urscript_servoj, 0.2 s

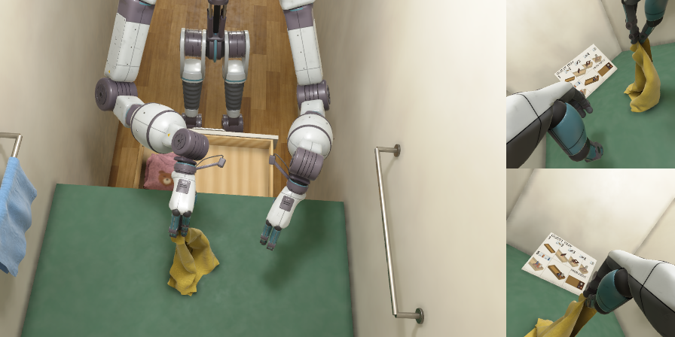R joints 36 19 -33 108 -17 -74 49, 774 -122 1060, 51 -11 -85, 83 -20 52, 0, tips 16 45 154, 30 58 153, 6 66 156. L joints 34 18 -14 99 30 -74 -5, 754 155 991, 16 -8 -98, -90 41 -18, 70, tips 21 -13 153, 30 -103 155, 6 -103 155. Torso joints 570. Base. Camera 1246 -87 2385, -45 13 -88, 6 99 11
servoj([0.6282, 0.3358, -0.5780, 1.8777, -0.2986, -1.2913, 0.8522]) # right
rq_move(255) # right
set_thumb([0.016, 0.045, 0.154]) # right
set_index([0.030, 0.058, 0.153]) # right
set_middle([0.006, 0.066, 0.156]) # right
servoj([0.5905, 0.3135, -0.2436, 1.7334, 0.5316, -1.2842, -0.0879]) # left
rq_move(105) # left
set_thumb([0.021, -0.013, 0.153]) # left
set_index([0.030, -0.103, 0.155]) # left
set_middle([0.006, -0.103, 0.155]) # left
set_torso([0.570])
set_base([0.000, 0.000, 0.0000])

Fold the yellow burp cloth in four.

servoj([0.5832, 0.3490, -0.5738, 1.9084, -0.2956, -1.2997, 0.8549]) # right
set_thumb([0.024, 0.075, 0.142]) # right
set_index([0.028, 0.044, 0.147]) # right
set_middle([0.007, 0.055, 0.150]) # right
servoj([0.5906, 0.3135, -0.2441, 1.7338, 0.5304, -1.2845, -0.0876]) # left
set_thumb([0.021, -0.012, 0.153]) # left
